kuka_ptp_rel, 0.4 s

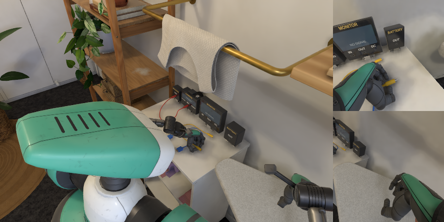R joints 100 102 -70 129 90 -68 33, 432 -343 203, 0 15 -99, 100 0 0, 15, tips 17 25 106, 17 68 108, 7 43 74, -10 40 66, -21 39 59. L joints 77 49 -81 105 51 -45 67, 561 59 -4, -5 -41 -91, -99 12 0, 9, tips 18 -30 106, 18 -65 108, 6 -43 74, -10 -40 66, -22 -39 59. Torso joints 185. Base. Camera -75 -315 868, 56 51 -65, 66 -75 -2

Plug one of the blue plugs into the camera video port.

R: PTP_REL {A1 0.02, A2 0.07, A3 0.01, A4 0.07, A5 0.02, A6 0.00, A7 0.00}
R: GRIP(15.1)
L: PTP_REL {A1 -0.02, A2 0.05, A3 0.02, A4 0.09, A5 -0.05, A6 -0.02, A7 0.05}
L: GRIP(4.8)
L: SET_thumb({thumb_x -0.5, thumb_y -4.8, thumb_z -0.7})
L: SET_index({index_x 0.6, index_y 5.2, index_z -0.2})
